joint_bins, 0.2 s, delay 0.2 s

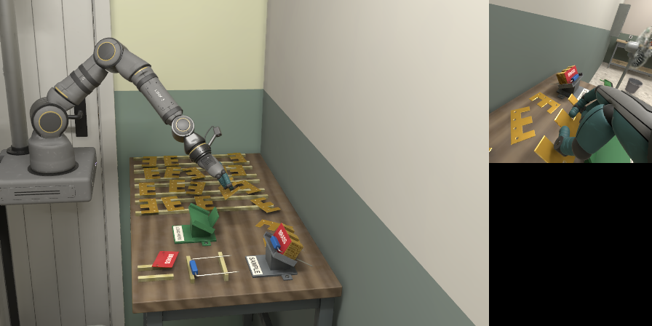R joints -12 41 -42 102 -20 2 103, 571 -250 970, 56 5 -83, 10 -99 1, 10, tips 15 23 91, 15 53 92, 5 37 53. Torso joints 591. Base. Camera 321 -1751 1626, 17 92 -36, 98 -17 3

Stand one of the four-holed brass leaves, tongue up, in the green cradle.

138 138 132 138 140 91 133 0 128 128 128 128 128 128 128 128 128 128 128 128 128
